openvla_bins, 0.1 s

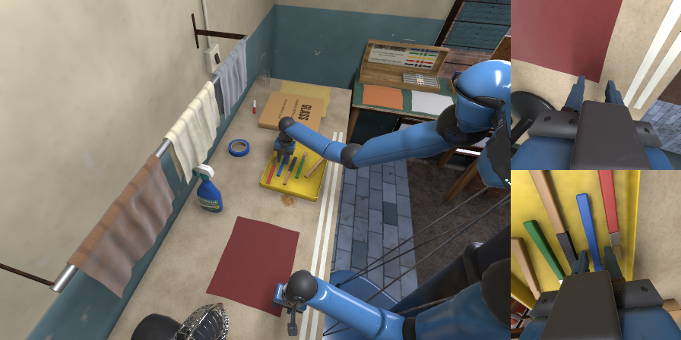R 140 -49 1347, 1 66 75, -94 -26 24, 30. L 87 441 876, -16 62 77, 95 32 -6, 40. Base. Camera 1845, -1 -66 -75

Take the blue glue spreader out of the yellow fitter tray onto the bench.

129 129 129 128 128 128 83 128 128 128 128 128 128 109 128 128 128
